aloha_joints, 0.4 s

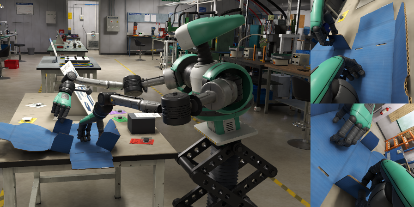R joints 83 28 -52 57 96 -72 -79, 694 -128 59, 31 11 -94, -2 99 11, 0, tips 18 37 106, 19 51 108, 7 45 64, -10 41 57, -22 41 51. L joints 95 35 -88 96 78 -50 7, 563 -1 17, 1 -1 -100, -56 83 -1, 63, tips 14 -6 124, 21 -82 125, 4 -84 125, -13 -86 122, -27 -88 109. Torso joints 156. Base. Camera 706 1524 494, -25 -95 -20, -97 25 3
[1.663, 0.618, -1.534, 1.678, 1.369, -0.881, 0.115, 0.65, 0.014, -0.006, 0.124, 0.021, -0.082, 0.125, 0.004, -0.084, 0.125, -0.013, -0.086, 0.122, -0.027, -0.088, 0.109, 1.453, 0.490, -0.914, 0.989, 1.675, -1.258, -1.385, 0.00, 0.018, 0.037, 0.106, 0.019, 0.051, 0.108, 0.007, 0.045, 0.064, -0.010, 0.041, 0.057, -0.022, 0.041, 0.051, 0.156, 0.000, 0.000, 0.000]

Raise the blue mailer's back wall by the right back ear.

[1.638, 0.615, -1.553, 1.661, 1.352, -0.859, 0.108, 0.63, 0.015, -0.009, 0.124, 0.021, -0.085, 0.125, 0.004, -0.085, 0.126, -0.013, -0.086, 0.122, -0.027, -0.089, 0.109, 1.466, 0.583, -1.012, 1.257, 1.561, -1.261, -1.076, 0.00, 0.021, 0.057, 0.093, 0.024, 0.032, 0.091, 0.007, 0.045, 0.063, -0.010, 0.042, 0.056, -0.021, 0.041, 0.051, 0.154, 0.000, 0.000, 0.000]
